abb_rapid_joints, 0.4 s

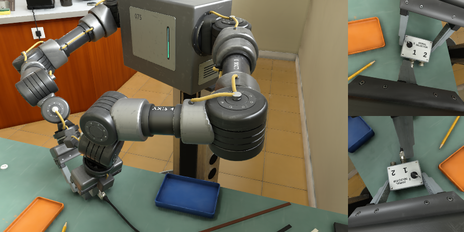R joints 69 5 -77 87 -65 -13 -109, 487 122 821, 0 57 -82, 100 0 0, 80. L joints 85 42 -92 106 -65 5 -116, 507 188 842, 0 -39 -92, -100 -1 0, 0. Torso joints 667. Base. Camera 739 712 1397, -60 -60 -53, -71 70 0
T_ROB_R: MoveAbsJ [69.2,5.1,-76.8,87.5,-65.1,-12.9,-108.9], vmax, fine, tool0;
T_ROB_R: g_MoveTo 79.6;
T_ROB_L: MoveAbsJ [85.2,42.0,-92.0,105.6,-65.3,5.5,-116.0], vmax, fine, tool0;
T_ROB_L: g_MoveTo 0.0;
Set_torso [666.6];
Set_base [0.0,0.0,0.0];

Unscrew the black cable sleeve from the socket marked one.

T_ROB_R: MoveAbsJ [69.1,4.9,-77.0,87.2,-65.1,-12.9,-109.2], vmax, fine, tool0;
T_ROB_R: g_MoveTo 65.0;
T_ROB_L: MoveAbsJ [85.2,43.2,-91.7,108.0,-65.5,5.0,-114.8], vmax, fine, tool0;
T_ROB_L: g_MoveTo 25.0;
Set_base [0.2,0.0,0.0];
